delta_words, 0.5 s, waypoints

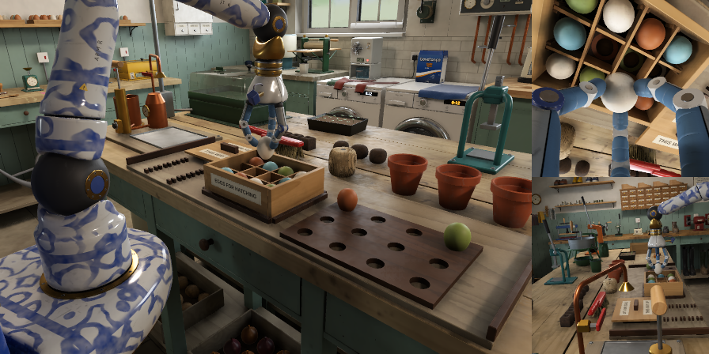R -5 242 852, -5 100 3, -66 -6 75, 33, tips 0 -25 147, 21 12 146, -21 12 147. Base. Camera 386, -1 36 93, 100 2 0

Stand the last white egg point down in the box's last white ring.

R left 60 down 34 away 45 ccw 3 tipleft 1 close 15t500505498i493496497m508495497 B500500500
